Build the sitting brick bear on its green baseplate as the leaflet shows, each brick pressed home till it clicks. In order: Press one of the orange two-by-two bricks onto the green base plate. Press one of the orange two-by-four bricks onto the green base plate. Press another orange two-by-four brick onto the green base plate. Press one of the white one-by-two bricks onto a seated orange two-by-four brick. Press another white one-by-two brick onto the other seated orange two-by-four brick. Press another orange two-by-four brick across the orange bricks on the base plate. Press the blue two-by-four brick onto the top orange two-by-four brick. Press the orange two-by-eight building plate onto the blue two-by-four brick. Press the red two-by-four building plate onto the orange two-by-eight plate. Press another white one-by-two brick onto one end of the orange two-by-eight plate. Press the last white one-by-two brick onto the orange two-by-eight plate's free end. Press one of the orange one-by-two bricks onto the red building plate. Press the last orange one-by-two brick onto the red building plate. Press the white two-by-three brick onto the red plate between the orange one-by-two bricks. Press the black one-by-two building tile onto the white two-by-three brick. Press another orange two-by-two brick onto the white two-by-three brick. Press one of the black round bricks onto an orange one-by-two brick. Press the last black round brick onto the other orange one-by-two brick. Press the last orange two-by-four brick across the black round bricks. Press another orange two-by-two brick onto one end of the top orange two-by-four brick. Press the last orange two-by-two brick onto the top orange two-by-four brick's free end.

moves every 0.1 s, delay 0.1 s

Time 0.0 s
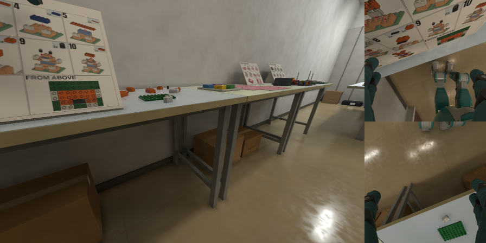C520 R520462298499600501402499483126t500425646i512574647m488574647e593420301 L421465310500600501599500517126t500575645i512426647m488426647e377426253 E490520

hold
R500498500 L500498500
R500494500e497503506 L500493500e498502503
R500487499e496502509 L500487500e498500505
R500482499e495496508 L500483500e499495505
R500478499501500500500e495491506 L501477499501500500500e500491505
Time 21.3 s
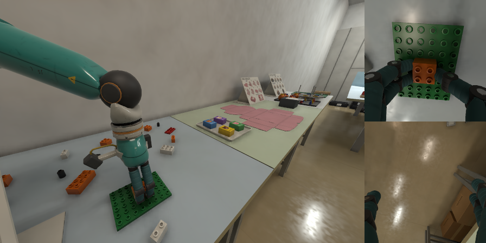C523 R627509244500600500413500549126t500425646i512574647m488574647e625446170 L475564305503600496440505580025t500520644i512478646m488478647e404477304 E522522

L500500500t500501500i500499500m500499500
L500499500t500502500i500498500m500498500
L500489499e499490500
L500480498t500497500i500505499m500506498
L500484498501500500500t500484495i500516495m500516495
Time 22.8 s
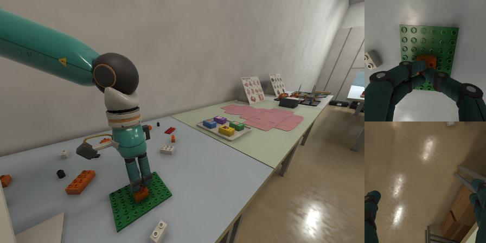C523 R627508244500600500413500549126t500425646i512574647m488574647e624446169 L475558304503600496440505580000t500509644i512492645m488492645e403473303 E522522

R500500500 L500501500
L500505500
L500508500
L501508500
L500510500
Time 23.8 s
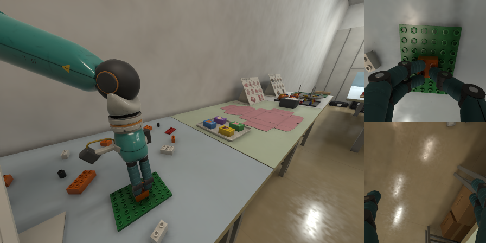C523 R627509244500600500413500549126t500425646i512574647m488574647e625446170 L475560304504600496441505580004t500514646i512492644m488492644e403475304 E522522

Lt500496499i500494504m500494504
L500510501
L500504501i500493504m500493504
L497496504500501501500t500495499i500493505m500492505
L492486508500503500500i500493504
L483481515501507500500t500507500i500488501m500487502
L471485524501513500500t500518500i500486498m500486498
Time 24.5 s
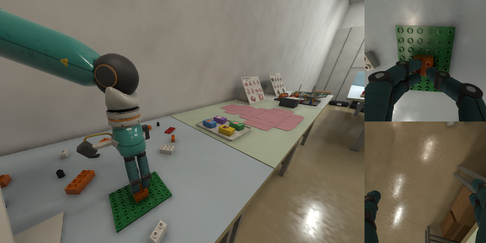C523 R627508244500600500413500549126t500425646i512574647m488574647e624445169 L473556305503600495442506581006t500509645i512486649m488485649e401472303 E522522

L461492528500518500500t500526500i500481497m500481497
L455496525500521500500t500528500i500477498m500478498
L452497515500522500500t500522500i500480499m500481499
L450497503501523500500e471482475
L452499494501521500500
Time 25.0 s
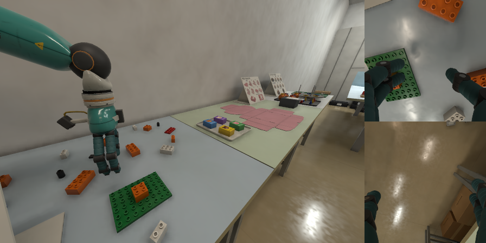C523 R627508244500600500413500549126t500425646i512574647m488574647e624446169 L450551317502600496476505597070t500544646i512457647m488457647e384462290 E522522

L457500489500517501500
L465505489500513501500
L477512492500508500500m500499500
L488514495
L495508499
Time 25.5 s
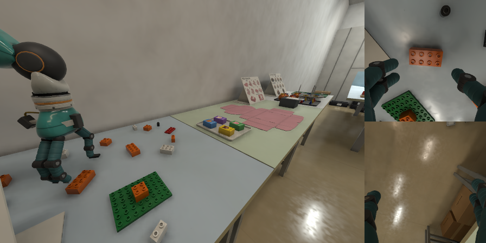C523 R627508244500600500413500549126t500425646i512574647m488574647e624445169 L431554313500600496500504600076t500547645i512454646m488454647e376458281 E522522

hold
hold
L502512500
L503522501
L502523501
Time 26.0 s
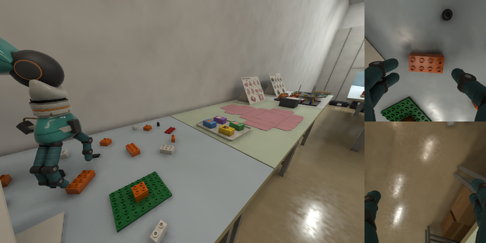C523 R627508244500600500413500549126t500425646i512574647m488574647e624446169 L431559313500600496500504600076t500547645i512454646m488454647e377461283 E522522

L501518501
L500511499
hold
hold
L500500500t500496500i500505500m500504500
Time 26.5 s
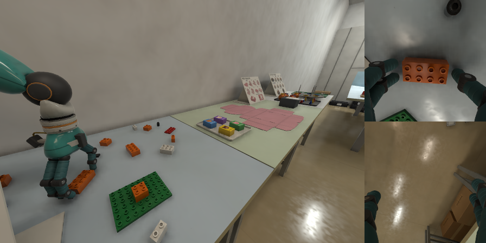C523 R627508244500600500413500549126t500425646i512574647m488574647e624445169 L431565313500600496500504600076t500547645i512454646m488454647e378464285 E522522

Lt500488500i500512500m500512500
Li500512500m500512500
Lt500489500i500511500m500511500
Lt500492498i500506499m500505499
Lt500477495i500516497m500515497
Lt500465489i500526494m500525494
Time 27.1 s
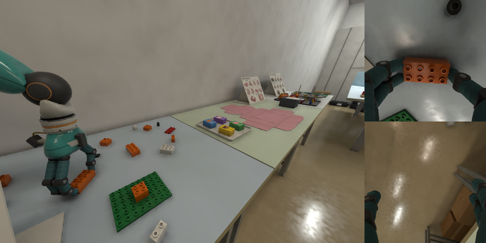C523 R627508244500600500413500549126t500425646i512574647m488574647e624446169 L431565313500600496500504600059t500539645i512463647m488463647e378464285 E522522

Lt500465488i500527493m500526493
Lt500463487i500530492m500530492
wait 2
L504485500
L510472501500497500500
L527476503500490501500
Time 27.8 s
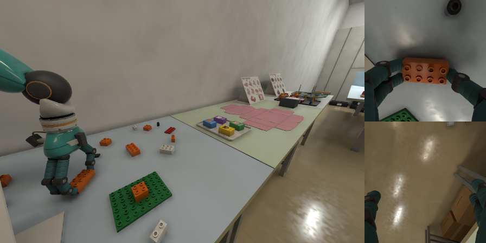C523 R627508244500600500413500549126t500425646i512574647m488574647e624445169 L433560313500600496500504600057t500537645i512463646m488463646e378461284 E522522

L544487503500484501500e522506523
L552492499500479500500e528509527
L551494491500476500500
L546497477500475500500
L540498467500475499500
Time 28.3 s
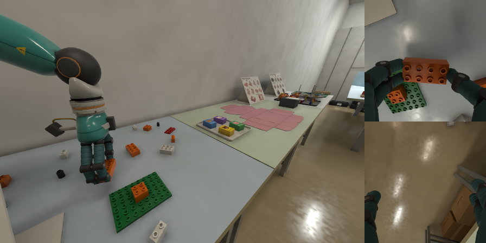C523 R627508244500600500413500549126t500425646i512574647m488574647e624446169 L456554311501600497465503594057t500537645i512463646m488463646e391467296 E522522

L532503463500479499500
L524508466500485500500
L514515478499491500500
L505519491e509512504
L501514498
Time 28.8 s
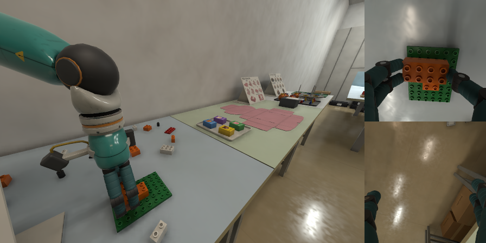C523 R627508244500600500413500549126t500425646i512574647m488574647e624446169 L470559296502600497440504580057t500537645i512463646m488463646e399474301 E522522

hold
hold
hold
L502502502
L504504504
L503505503
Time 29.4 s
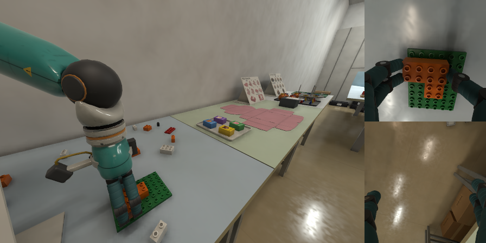C523 R627508244500600500413500549126t500425646i512574647m488574647e624446169 L471561296503600497440504580057t500537645i512463646m488463646e400476302 E522522

L501505501
hold
L500502500
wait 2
L500504500
L500506500
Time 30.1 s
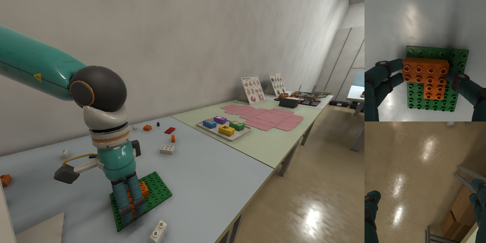C523 R627508244500600500413500549126t500425646i512574647m488574647e624446169 L471563297503600497440504580057t500537645i512463646m488463646e400477302 E522522

L500508500
L500510499
L500512499
L500512500
hold
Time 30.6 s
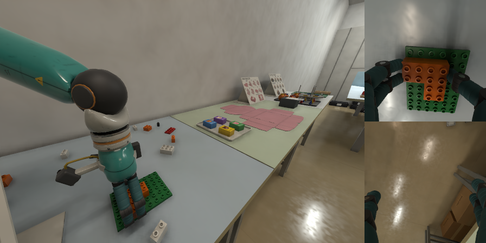C523 R627508244500600500413500549126t500425646i512574647m488574647e624446170 L471564297502600498440503580057t500537644i512463646m488463646e401477302 E522522

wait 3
L499513500
L499515500
hold
hold
L499508500
